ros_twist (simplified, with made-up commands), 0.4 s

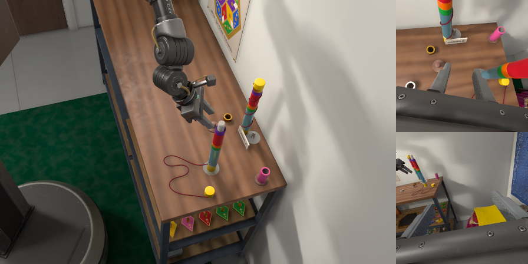R 334 -366 165, 83 55 -13, 56 -83 3, 110. L 576 329 151, 58 15 -80, 25 -97 0, 42. Base. Camera 663 -407 1218, -8 53 -84, 96 28 8

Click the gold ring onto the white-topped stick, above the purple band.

right_twist: {linear: {x: 0.000, y: 0.000, z: 0.000}, angular: {x: 0.00, y: 0.00, z: 0.00}}
right_gripper: {position: 0.110}
left_twist: {linear: {x: 0.062, y: 0.183, z: -0.142}, angular: {x: 0.01, y: -0.02, z: 0.14}}
left_gripper: {position: 0.042}
cmd_vel: {linear: {x: 0.000, y: 0.000}, angular: {z: 0.000}}
